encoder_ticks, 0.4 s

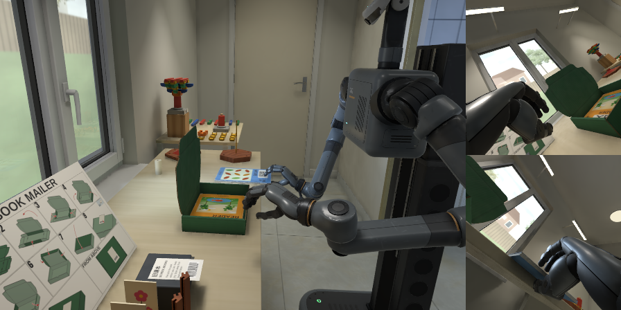R joints -11 58 -61 100 87 95 -41, 369 -387 707, 91 -31 -29, 27 -11 96, 26, tips 17 26 124, 25 68 124, 6 68 125, -14 68 121. L joints -36 39 1 117 -37 28 69, 441 268 868, 65 -40 -64, -54 34 -77, 20, tips 17 -29 123, 25 -65 125, 6 -65 124, -14 -65 121. Torso joints 598. Base. Camera 467 1025 1242, 5 -96 -29, -100 -6 1
1921,2713,1352,3181,3033,3131,1584,26,17,26,124,25,68,124,6,68,125,-14,68,121,1640,2488,2059,3380,1625,2363,2830,20,17,-29,123,25,-65,125,6,-65,124,-14,-65,121,598,0,0,2048

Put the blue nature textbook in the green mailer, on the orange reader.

1935,2710,1362,3167,3045,3112,1589,26,17,25,124,26,67,124,6,69,125,-14,69,121,1640,2487,2059,3380,1625,2363,2830,20,17,-29,123,25,-65,125,6,-65,124,-14,-65,121,598,0,0,2048
